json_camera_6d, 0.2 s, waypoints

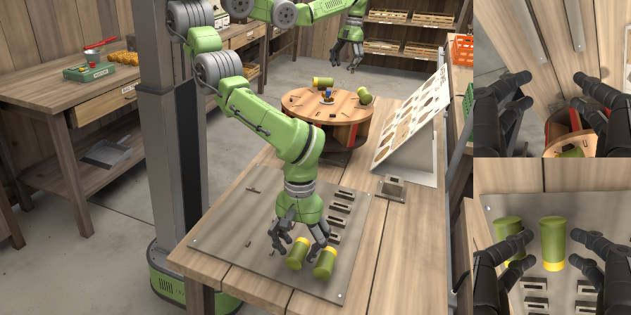R 135 195 766, 8 88 48, -89 -15 43, 43, tips 18 -29 146, 18 30 146, -18 30 146, -18 -30 146. L 429 -371 1418, -11 90 43, 70 37 -61, 50, tips 18 33 147, 18 -33 147, -18 -33 146, -18 33 147. Base. Camera 1414, 1 -86 -52
{"right": {"position": [0.135, 0.195, 0.766], "rotation": [-0.444, 0.459, -0.770, -0.892, -0.150, 0.426], "gripper": 0.043, "thumb": [0.018, -0.029, 0.146], "index": [0.018, 0.030, 0.146], "middle": [-0.018, 0.030, 0.146], "ring": [-0.018, -0.030, 0.146]}, "left": {"position": [0.429, -0.371, 1.418], "rotation": [0.710, -0.233, 0.664, 0.696, 0.374, -0.613], "gripper": 0.050, "thumb": [0.018, 0.033, 0.147], "index": [0.018, -0.033, 0.147], "middle": [-0.018, -0.033, 0.146], "ring": [-0.018, 0.033, 0.147]}, "base": [0.000, 0.000, 0.000]}

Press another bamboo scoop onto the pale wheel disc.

{"right": {"position": [0.135, 0.203, 0.770], "rotation": [-0.444, 0.458, -0.770, -0.892, -0.147, 0.427], "gripper": 0.043, "thumb": [0.018, -0.029, 0.146], "index": [0.018, 0.029, 0.146], "middle": [-0.018, 0.029, 0.146], "ring": [-0.018, -0.029, 0.146]}, "left": {"position": [0.428, -0.371, 1.418], "rotation": [0.710, -0.234, 0.664, 0.696, 0.374, -0.613], "gripper": 0.050, "thumb": [0.018, 0.033, 0.147], "index": [0.018, -0.033, 0.147], "middle": [-0.018, -0.032, 0.146], "ring": [-0.018, 0.033, 0.147]}, "base": [0.000, 0.000, 0.000]}
